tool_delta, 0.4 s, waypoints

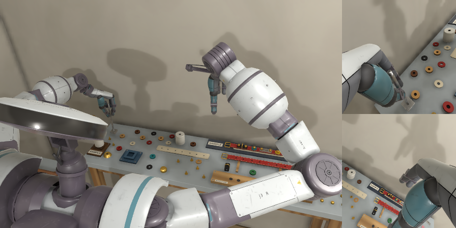R 136 631 1001, 0 100 0, 29 0 96, 119, tips 21 -14 152, 30 130 154, 6 130 155. L -412 948 1420, 13 97 -22, -76 -5 -65, 0, tips 21 -47 153, 25 -72 154, 9 -56 79. Camera 1934, -4 57 82, 100 7 0

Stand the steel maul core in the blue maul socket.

R499500500 L642510531483495495500t502489497i502511496m500500500
